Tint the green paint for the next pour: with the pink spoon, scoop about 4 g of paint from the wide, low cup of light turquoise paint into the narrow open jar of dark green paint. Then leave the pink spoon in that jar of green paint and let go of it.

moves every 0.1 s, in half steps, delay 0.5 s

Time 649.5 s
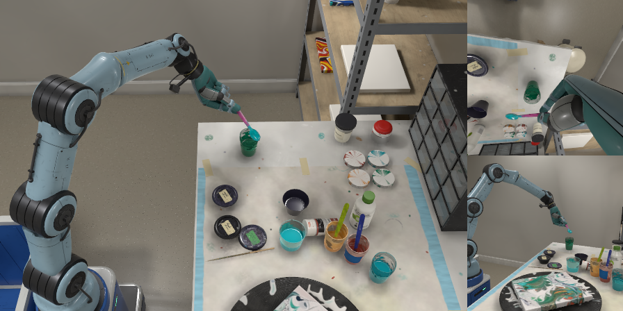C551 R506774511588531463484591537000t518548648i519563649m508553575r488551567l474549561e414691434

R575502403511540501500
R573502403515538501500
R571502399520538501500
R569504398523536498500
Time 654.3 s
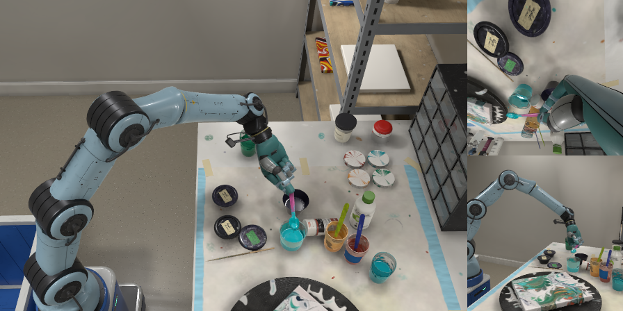C551 R543788448556507418507599513000t518548648i520563649m508553575r488551566l474550561e440701432

hold
hold
hold
hold
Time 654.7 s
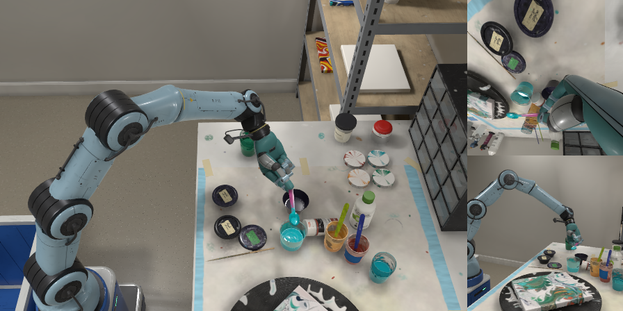C551 R543786448557506418506599511000t518548648i520563649m508553575r488551566l474550561e439700432

Rt500507498
hold
hold
R497498505500498500500
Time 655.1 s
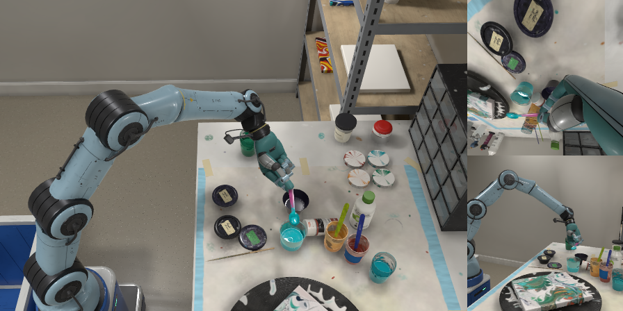C551 R543787449557506418506599511000t518548648i520563649m508553575r488551566l474550561e439701432

R491498513500496500500
R479496532500490500500
R466496550500486500500
R454494569500482500500
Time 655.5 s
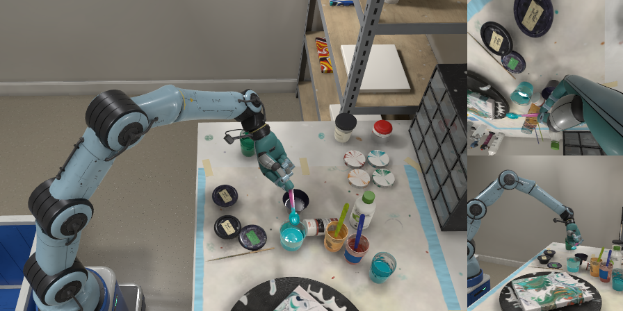C551 R543787449557506418506599511000t518548648i520563649m508553575r488551566l474550561e439701432

R447494579500478500500
R443494583500476500500
R443492583500476500500
R442492585502476501500
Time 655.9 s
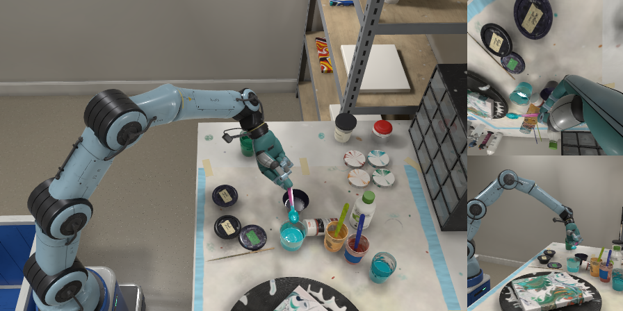C551 R541786451559506419506599511000t518548648i519563649m508553575r488551566l474550561e438700432

R443494583502476501500
R441494582500476500500
R441494582500476500500
R443492583500476500500
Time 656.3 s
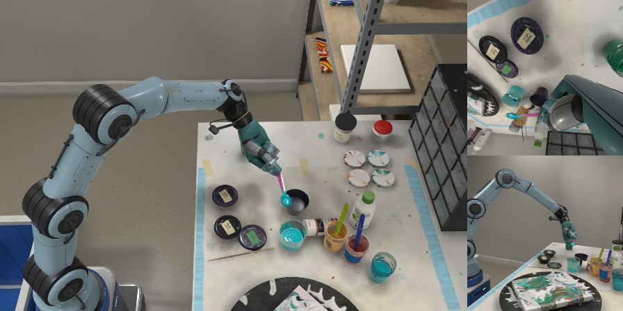C551 R533785464568506427505599512000t518548648i519563649m508553575r488551566l474550561e432698435

R443492583500474500500
R443492583500474500500
R441492582500474500500
R444492581500474500500
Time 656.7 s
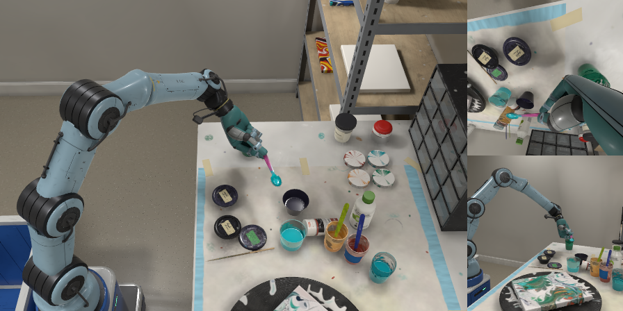C551 R524784479578506438503599513000t518548648i519563649m508553575r488551566l474550561e425697437

R444492581500474500500
R444492581500472500500
R443492583502472501500
R446492576500474500500
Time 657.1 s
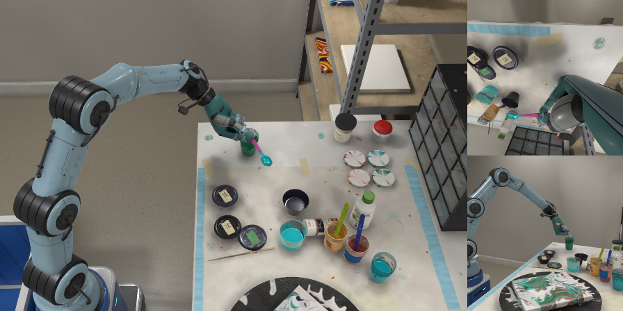C551 R514783494587506451501599513000t518548648i519563649m508553575r488551566l474550561e418696440

R452492570500476500500
R462496553500480500500
R474496538500486500500
R487498521
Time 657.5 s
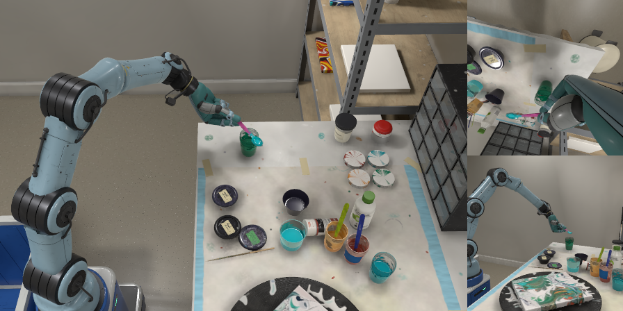C551 R505782508593506463499599513000t518548648i519563649m508553575r488551566l474550561e413696442

hold
hold
hold
hold
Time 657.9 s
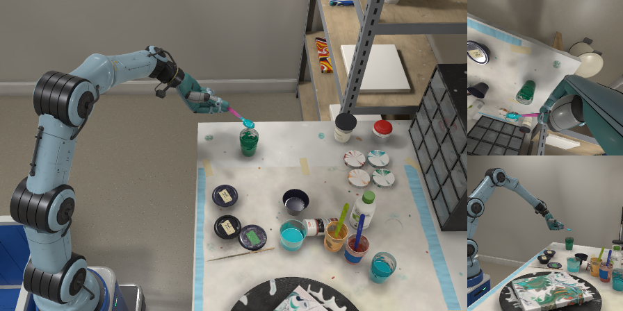C551 R496780523598506479497599513000t518548648i519563649m508553575r488551566l474550561e409696444

hold
hold
hold
hold
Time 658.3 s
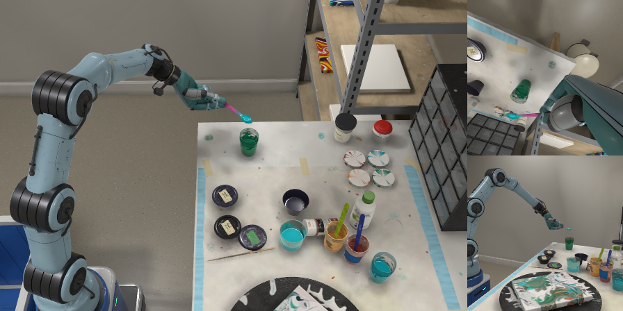C551 R494780526598506482496599512000t518548648i519563649m508553575r488551566l474550561e408696445

hold
hold
hold
R498500499502498501500
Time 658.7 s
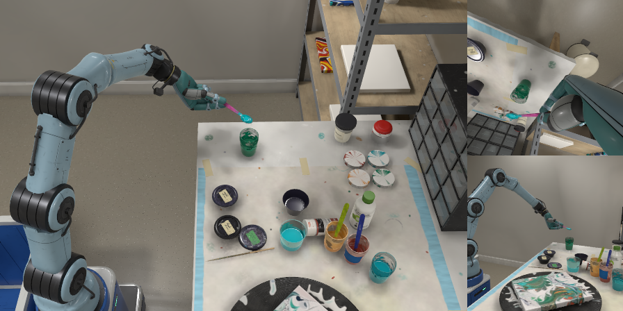C551 R494780526598506482496599512000t518548648i519563649m508553575r488551566l474550561e408696445

R500498500506498505500
R500496500512500513500
R503492499520500523500
R504488496526500529500
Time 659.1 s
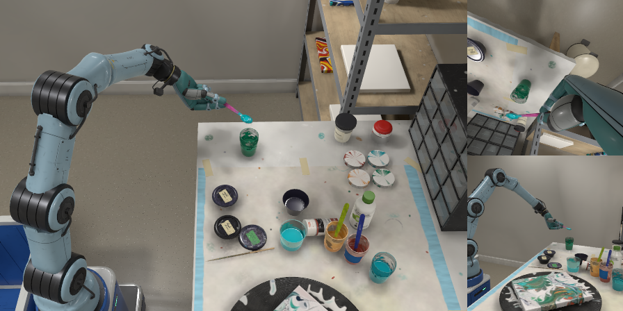C551 R494780526598506482496599512000t518548648i519563649m508553575r488551566l474550561e408696445

R509484491530500533500
R512484490531500536500
R515484487533500537500
R517482484533500537500
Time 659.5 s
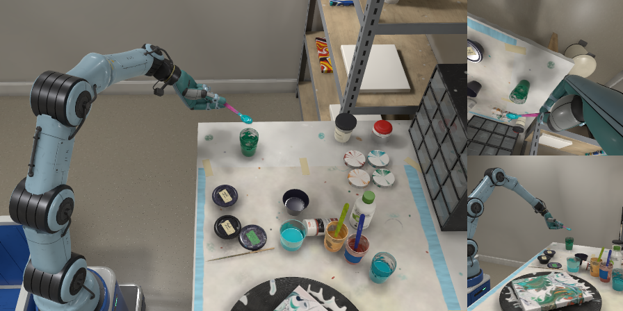C551 R494780526598509483494599516000t518548648i519563649m508553575r488551566l474550561e408695443

R521480481533500537500
R523480480533500537500
R525478477533500537500
R529476474531500536500
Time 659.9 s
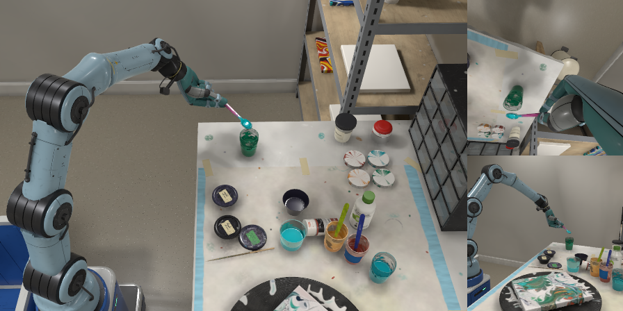C551 R495779525594530486476592531000t518548648i519563649m508553575r488551566l474550561e409691436

R532472471531500536500
R532474471532500534500
R528478476528500530500
R522482482522500522500
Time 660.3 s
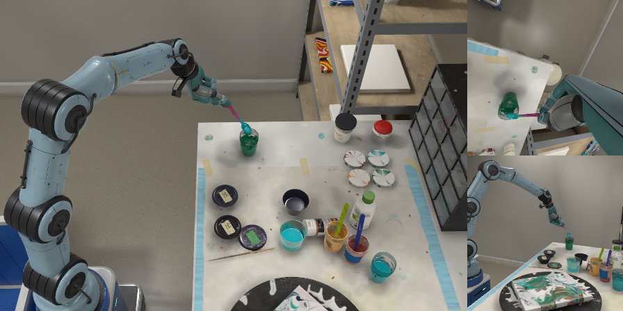C551 R498777522585551494457577548000t518548648i519563649m508553575r488551566l474550561e411687426

R514490489
R507496495506500505500
hold
R497502501
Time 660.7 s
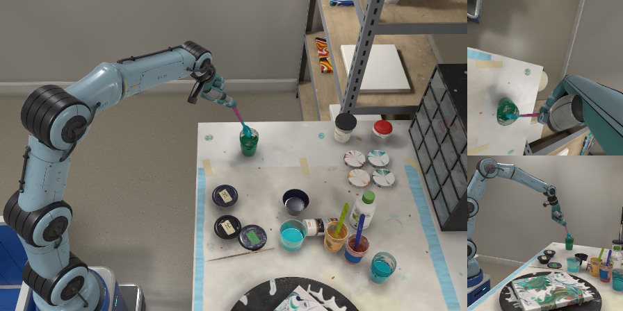C551 R502774518573569505443556561000t518548648i519563649m508553575r488551566l474550561e414685419

R493504505494500495500
R486508511487500489500
R477512520479500479500
R472516524474500471500
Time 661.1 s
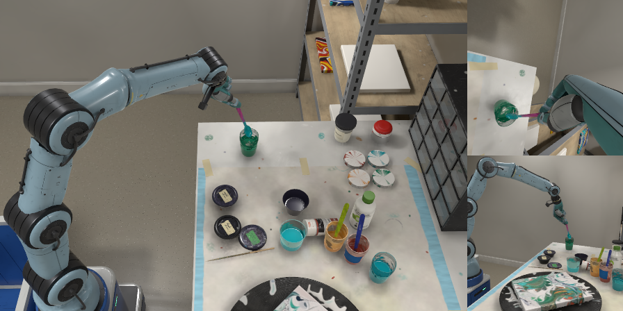C551 R505772516565575512438543566000t518548648i519563649m508553575r488551566l474550561e415685416

R469516527471500468500
R470514528470500467500
R471510526470500467500
R475508523470500465500
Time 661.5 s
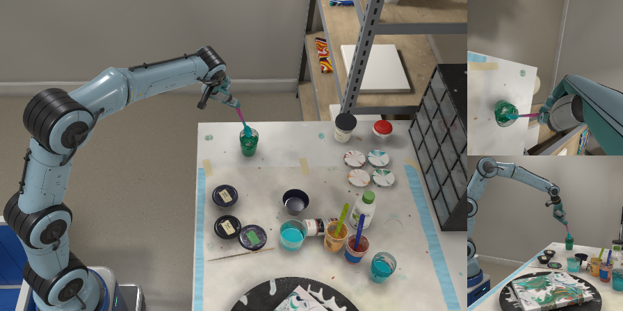C551 R504772517567573510439546564000t518548648i519563649m508553575r488551566l474550561e415685417

R477506520470500465500
R480506517470500465500
R492502507472504470500
R506496492477512475500
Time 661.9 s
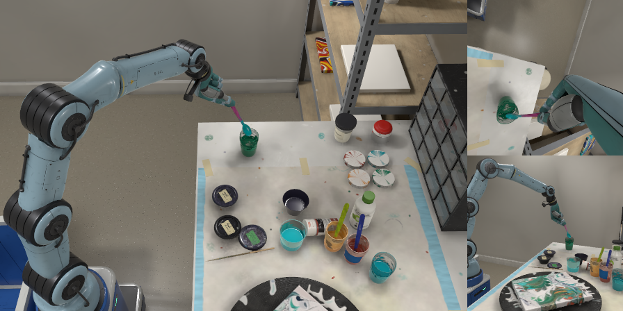C551 R500774520577563501448564557000t518548648i519563649m508553575r488551566l474550561e412686422

R531492464484524483500
R554496442491536491500
R570496423496544498500
R575498417500546500500
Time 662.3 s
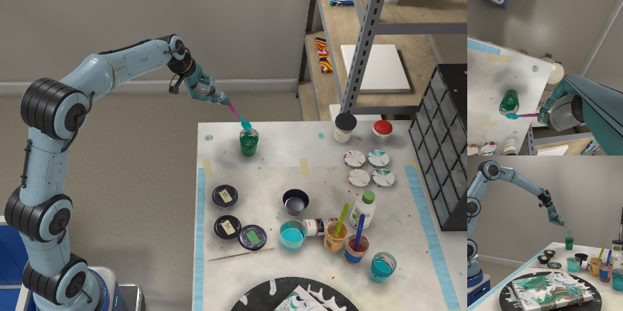C551 R496775524590543490465584541000t518548648i519563649m508553575r488551566l474550561e410688429

R577498413500546500500
R580500412500544500500
R581498411500544500500
R579498410500544500500
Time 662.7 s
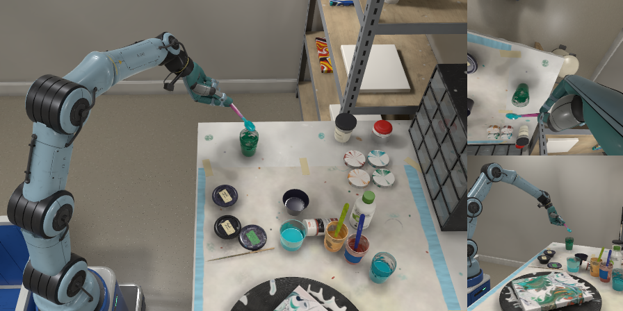C551 R500774519592530475479591535000t518548648i519563649m508553575r488551566l474550561e411690434

R578500407502542501500
R578500407504540500500
R577502404511538501500
R575502403515538501500
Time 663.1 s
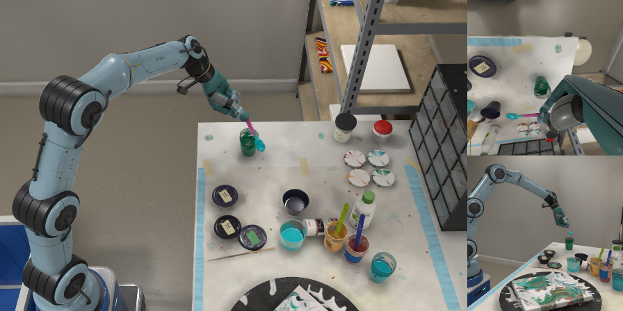C551 R511774505583531454488591539000t518548648i519563649m508553575r488551566l474550561e418692435

R571502399520538501500
R569504398523536498500
R565506396526534497500
R562506394527534496500
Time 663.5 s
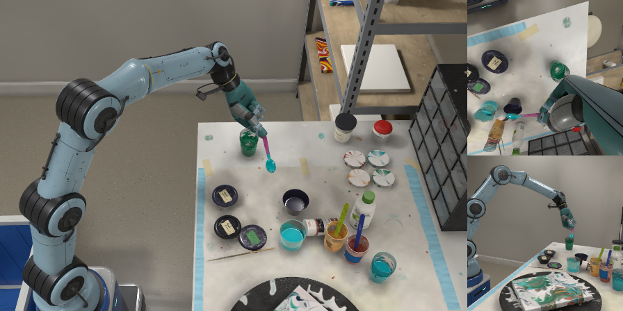C551 R526774486566532432499591542000t518548648i519563649m508553575r488551566l474550561e426694434

R557506394527532496500
R550506400528530494500
R537506422521522493500
R525506445516514495500
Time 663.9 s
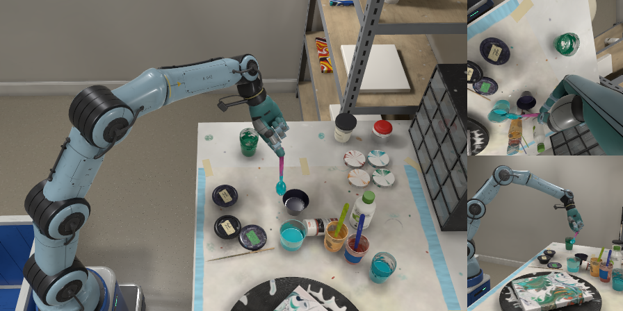C551 R538775468549540423509586551000t518548648i519563649m508553575r488551566l474550561e433695428

R513502473
hold
hold
hold
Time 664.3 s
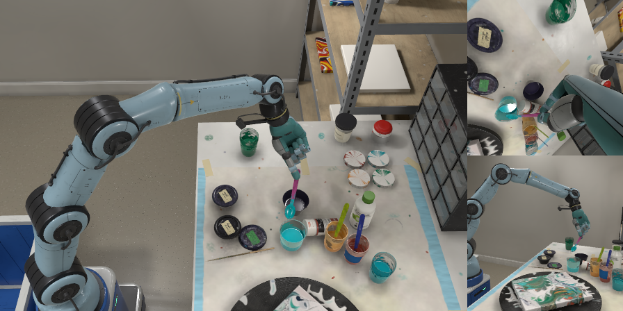C551 R548776450535552422522576561000t518548648i519563649m508553575r488551566l474550561e437693419

hold
R500500500500502500500
Rt502507498
hold
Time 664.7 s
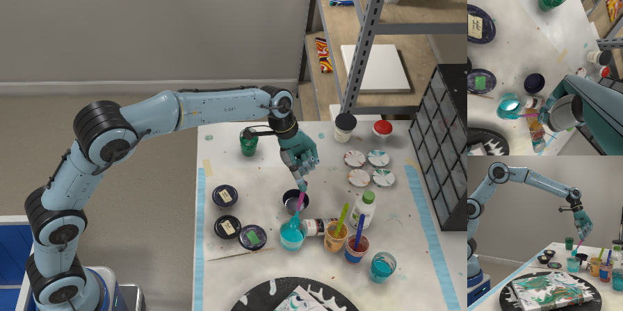C551 R551777443531557424528571565000t518548648i519563649m508553575r488551566l474550561e437692415

hold
hold
hold
hold
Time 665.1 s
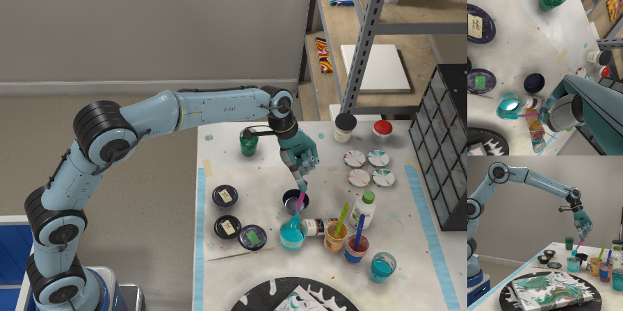C551 R551777443531557424528571564000t518548648i519563649m508553575r488551566l474550561e437692415

hold
hold
hold
R497512492508500497500
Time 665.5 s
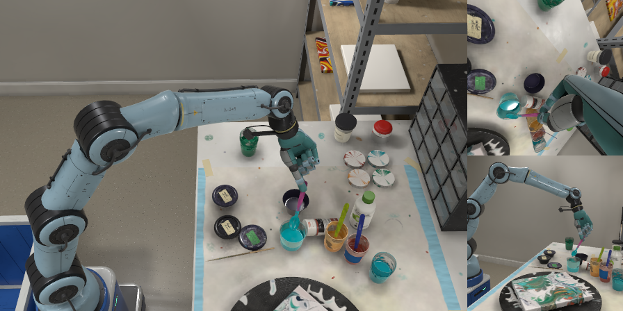C551 R551777443530557424529571564000t518548648i519563649m508553575r488551566l474550561e438693416

R495528484513500496500
R492550476519500494500e484482474
R493566474519500494500
R494570477513500496500
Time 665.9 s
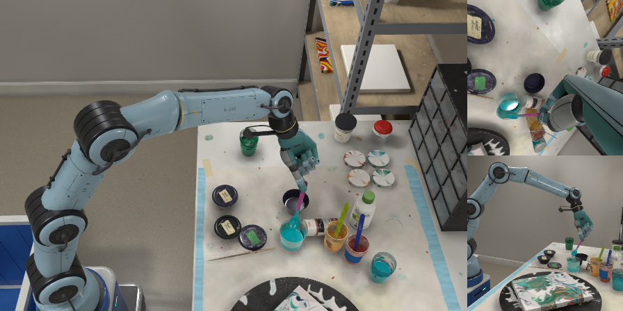C551 R551777443530557424529571564000t518548648i519563649m508553575r488551566l474550561e438693416

R495564479508498497500
R496548485
R496532489503500499500
R497516496
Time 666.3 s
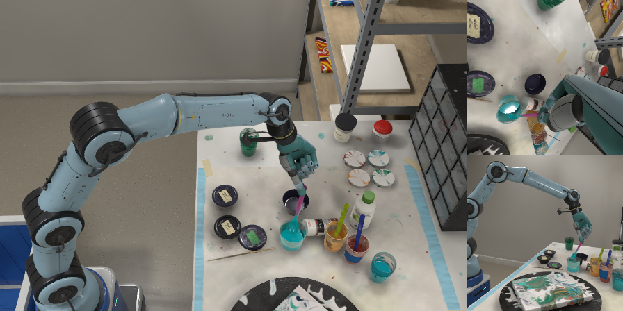C551 R551782441532561427530566568000t518548648i519563649m508553575r488551566l474550561e436691413

R497506505495498502500
R491504531457480510500
R481504560414462520500
R468492569381450519500
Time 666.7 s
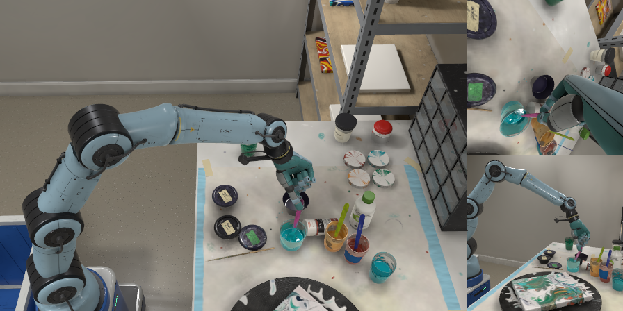C551 R550792437533565431531562572000t518548648i519563649m508553575r488551566l474550561e436691411

R459474560375448513500
R464462540408462505500
R479462525451478500500
R490472511
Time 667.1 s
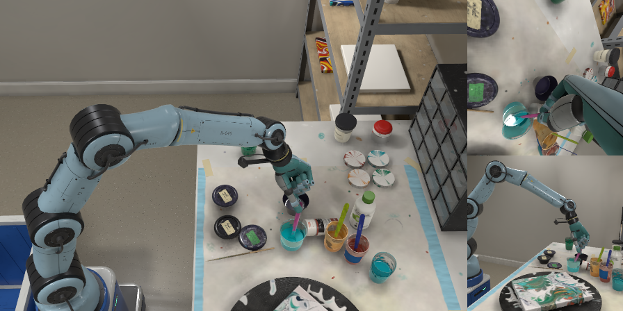C551 R549795438534561429528566570000t518548648i520563649m508553575r488551566l474550561e437692413

hold
R499496502
hold
hold
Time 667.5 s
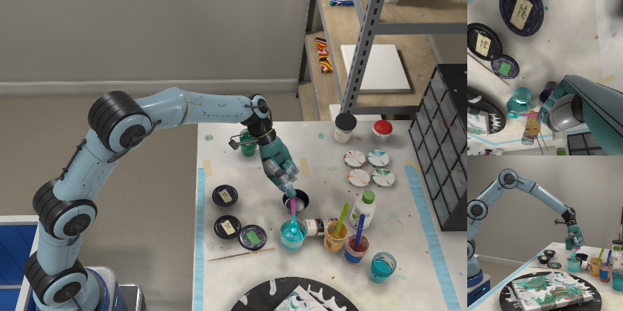C551 R544790447554512417507598518000t518548648i519563649m508553575r488551566l474550561e441700431

R500500500
hold
Rt500507497
hold
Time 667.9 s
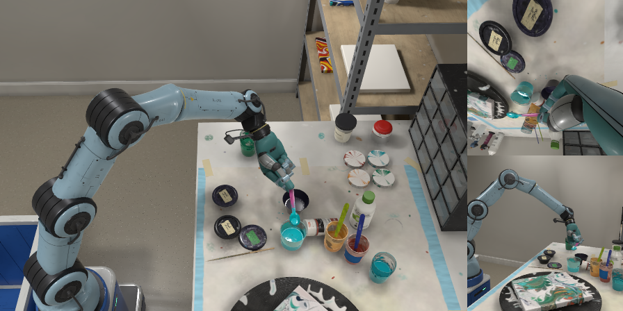C551 R543787449557506418507599512000t518548648i519563649m508553575r488551566l474550561e440700432

hold
hold
hold
hold
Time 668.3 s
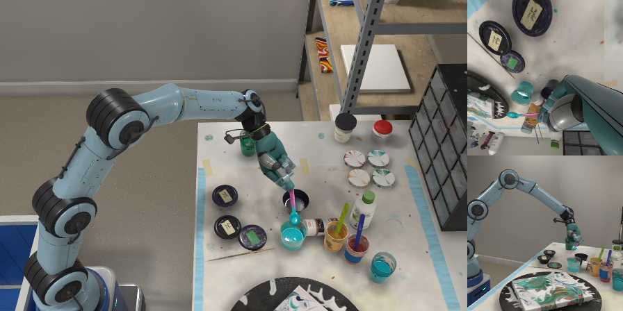C551 R543786449557506418507599512000t518548648i519563649m508553575r488551566l474550561e440700432

hold
hold
R494498508500496500500
R487498518500494500500
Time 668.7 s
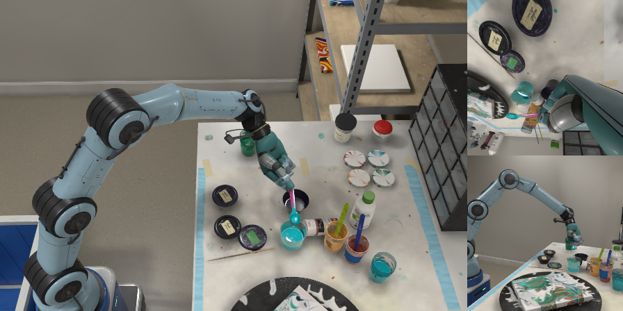C551 R543786449557506418507599512000t518548647i520563649m508553575r488551566l474550561e440700432

R474496538500490500500
R463496555499486502500
R451494572499480502500
R445494580500478500500
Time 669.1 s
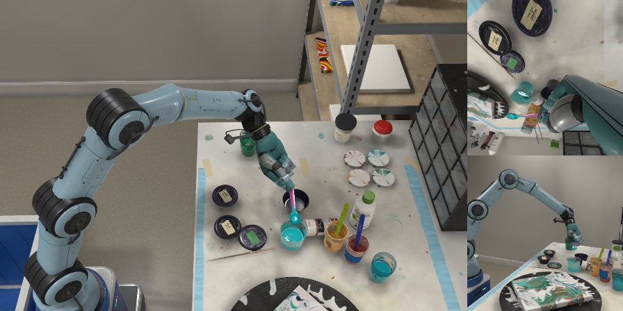C551 R543786449557506418507599512000t518548647i520563649m508553575r488551566l474550561e440700432

R443494583500476500500
R443494583500476500500
R443492583500476500500
R443492583502476501500
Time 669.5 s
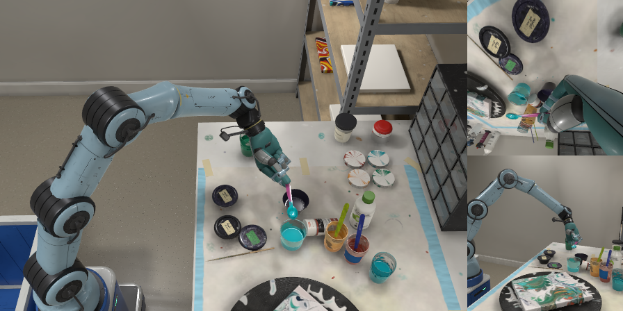C551 R541786453560506420506599512000t518548647i520563649m508553575r488551566l474550561e437699434

R442492585502476501500
R441492582500474500500
R441492582500474500500
R441492582500474500500
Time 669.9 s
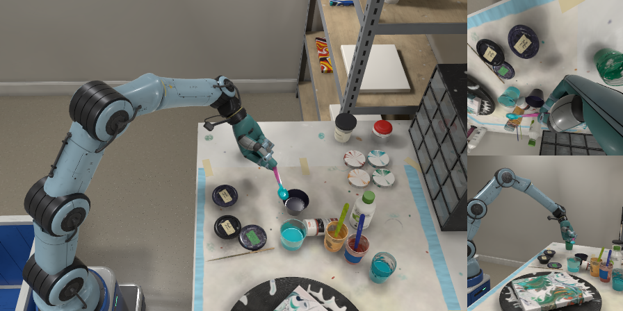C551 R531785469572505430504599512000t518548647i520563649m508553575r488551566l474550561e430697436

R443492583500474500500
R441492582500474500500
R442492580500474500500
R442492580500474500500
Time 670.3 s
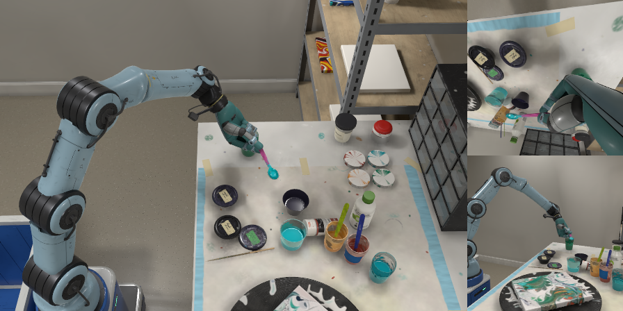C551 R521784484581506442502599513000t518548647i520563649m508553575r488551566l474550561e423696439

R444494581500472500500
R444494581500472500500
R449494575500474500500
R455494567500478500500
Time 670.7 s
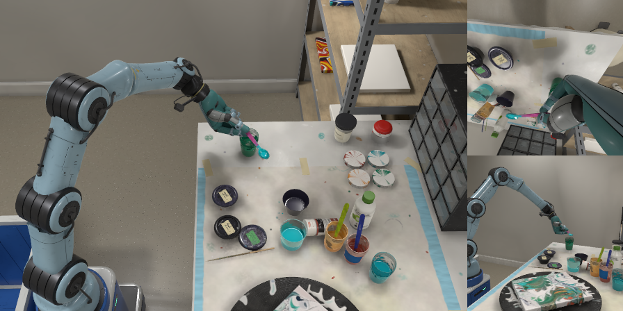C551 R511782500589506455500599513000t518548647i520563649m508553575r488551566l474550561e417695441

R467494548500484500500
R477496533502488501500
R487498516
hold
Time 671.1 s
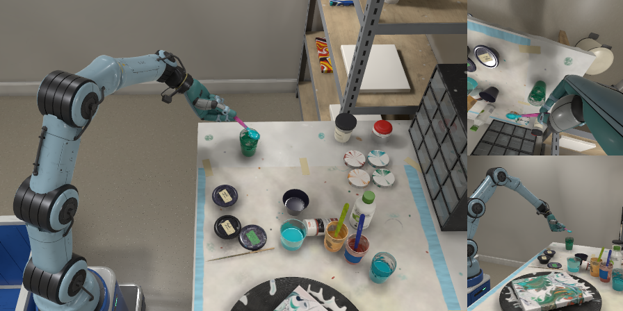C551 R502781513595506468498599513000t518548647i520563649m508553575r488551566l474550561e412695444

hold
hold
hold
hold
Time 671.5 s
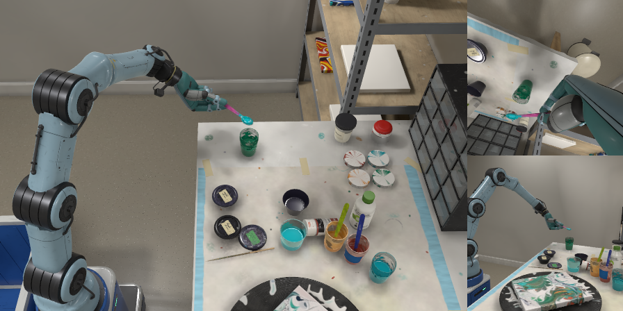C551 R495780525598506481497599513000t518548647i520563649m508553575r488551566l474550561e408695445

hold
hold
hold
hold
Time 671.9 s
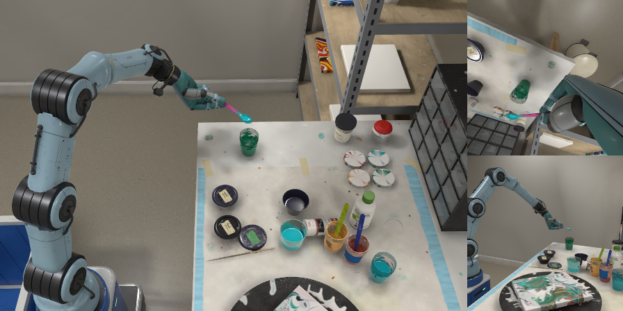C551 R494780526598506482496599513000t518548647i520563649m508553575r488551566l474550561e408695445

R500498500504500506500
R501496498512500513500t501507498i501492497
R504490497521500521500
R504488496528500530500
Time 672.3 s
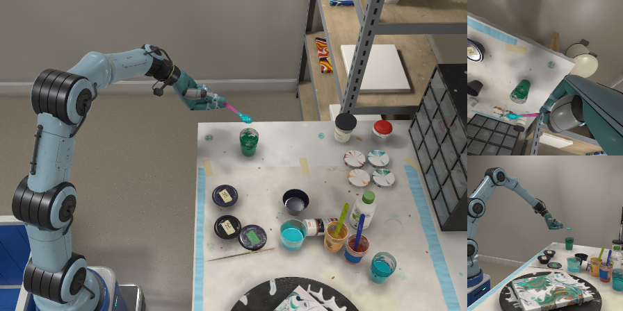C551 R494780526598506482496599513000t518548647i520563649m508553575r488551566l474550561e408695445

R508484493530500535500
R512482490531500536500
R516482486531500536500
R517484484533500537500
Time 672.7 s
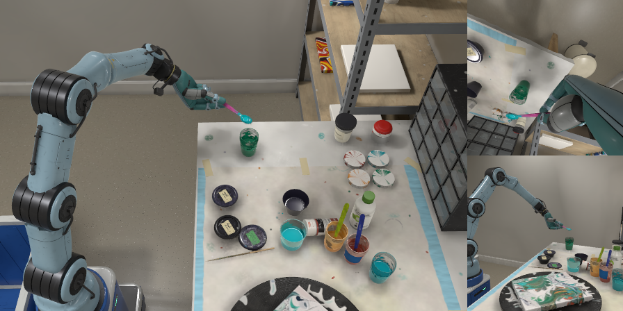C551 R494781526598508482495599514000t518548647i520563649m508553575r488551566l474550561e408695444

R521482481533498537500
R523480480533498537500
R527478478532500534500
R528476476531500536500
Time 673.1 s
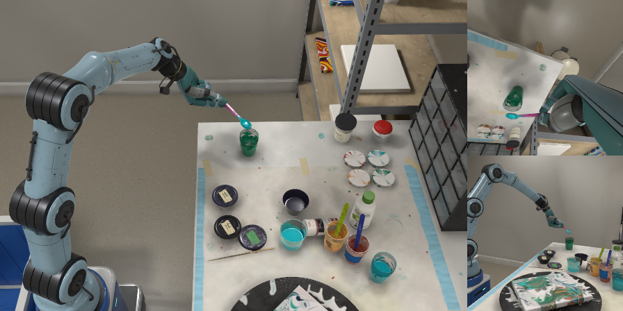C551 R495779525594530485476592531000t518547648i520563649m508553575r488551566l474550561e409690436

R530474472531500536500
R532474471531500536500
R529478474528500530500
R523482480522500522500
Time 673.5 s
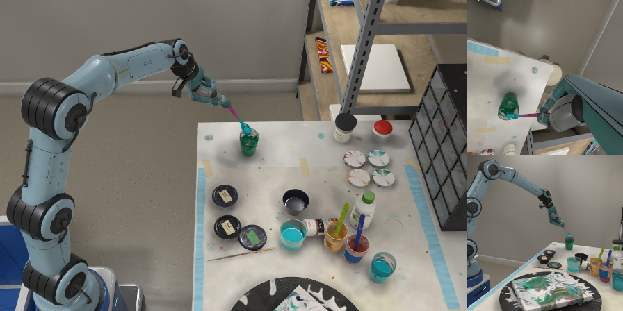C551 R497777522585552494457577548000t518547648i520563649m508553575r488551566l474550561e411686426

R513490488513500513500
hold
hold
hold
